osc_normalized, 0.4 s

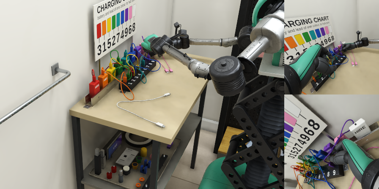R 633 -112 71, 24 96 -14, 95 -26 -15, 0, tips 17 40 125, 20 51 126, 6 44 66, -10 40 59, -21 40 53. L 501 102 175, 7 -60 -80, -77 48 -42, 14, tips 15 -26 124, 15 -68 125, 7 -43 74, -10 -40 66, -22 -39 59. Base. Camera 28 1398 744, 33 -80 -50, -92 -40 4

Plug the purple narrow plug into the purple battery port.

[-0.027, -0.127, 0.049, 0.000, 0.002, -0.035, 1.00, 0.000, 0.000, 0.000, 0.000, 0.000, 0.000, 0.000, 0.007, -0.017, -0.005, 0.010, -0.013, -0.002, 0.005, -0.006, 0.000, 0.000, 0.000, 0.000, 0.000, 0.000, 0.70, 0.000, 0.000, 0.000, 0.000, 0.000, 0.000, 0.000, 0.000, 0.000, 0.000, 0.000, 0.000, 0.000, 0.000, 0.000, 0.000, 0.000, 0.000]
